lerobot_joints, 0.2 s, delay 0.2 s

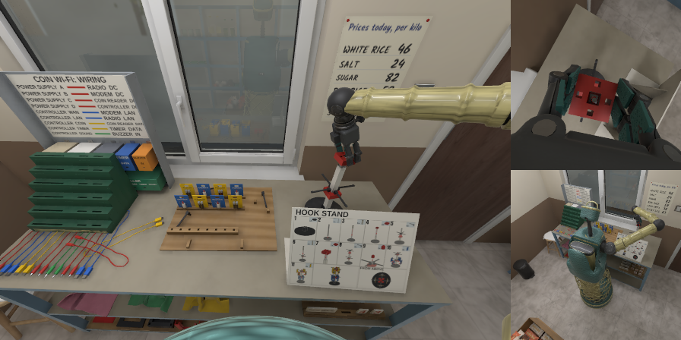R joints 126 48 55 106 -89 -92 129, 742 -351 357, 9 -40 -91, -98 -20 -1, 57. Torso joints 658. Base. Camera 136 0 772, 78 1 -63, 1 -100 0
{"j1.pos": 125.7, "j2.pos": 48.1, "j3.pos": 54.9, "j4.pos": 106.1, "j5.pos": -88.9, "j6.pos": -92.2, "j7.pos": 128.8, "grip.pos": 51, "t1.pos": 658.0, "forward.pos": 0.0, "left.pos": 0.0, "turn_left.pos": 0.0}

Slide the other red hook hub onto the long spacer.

{"j1.pos": 124.5, "j2.pos": 48.0, "j3.pos": 53.8, "j4.pos": 106.7, "j5.pos": -90.1, "j6.pos": -90.3, "j7.pos": 129.8, "grip.pos": 42, "t1.pos": 658.0, "forward.pos": 0.0, "left.pos": 0.0, "turn_left.pos": 0.0}
